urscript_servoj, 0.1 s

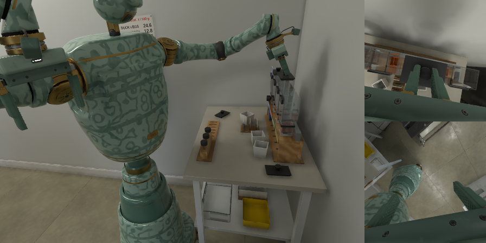R joints -36 99 85 132 -119 156 172, 251 -341 455, 0 0 -100, 0 -100 0, 110. L joints 65 68 -37 97 106 -119 81, 511 486 348, 38 15 -91, 39 -92 1, 22. Torso joints 387. Base. Camera 730 -490 610, -58 68 -45, 79 61 -10
servoj([-0.6211, 1.7214, 1.4783, 2.3069, -2.0834, 2.7227, 3.0101]) # right
rq_move(0) # right
servoj([1.1298, 1.1940, -0.6544, 1.6918, 1.8421, -2.0771, 1.4070]) # left
rq_move(205) # left
set_torso([0.387])
set_base([0.000, 0.000, 0.0000])

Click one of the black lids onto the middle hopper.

servoj([-0.6211, 1.7203, 1.4767, 2.3059, -2.0853, 2.7237, 3.0075]) # right
servoj([1.0819, 1.1884, -0.6523, 1.6869, 1.7743, -2.0090, 1.3747]) # left
rq_move(255) # left
set_base([0.000, 0.000, 0.0002])
